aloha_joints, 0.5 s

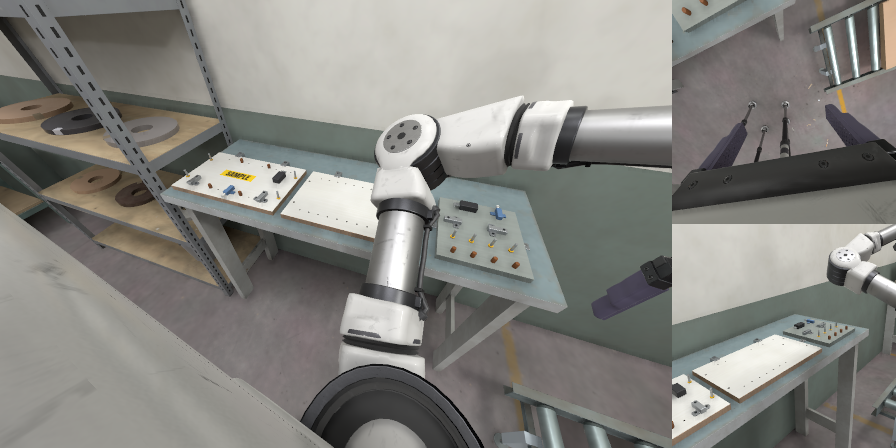R joints -20 110 58 114 57 108 74, 494 -249 232, 0 0 -100, 0 -100 0, 110. Torso joints 578. Base. Head 28 46. Camera 237 37 494, 62 33 -71, 47 -88 0
[-0.342, 1.926, 1.010, 1.997, 0.989, 1.886, 1.289, 1.00, 0.578, 0.000, 0.000, 0.000, 0.492, 0.798]

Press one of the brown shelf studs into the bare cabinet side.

[-0.340, 1.930, 1.008, 1.998, 0.986, 1.886, 1.285, 1.00, 0.578, 0.100, 0.032, 0.000, 0.492, 0.798]
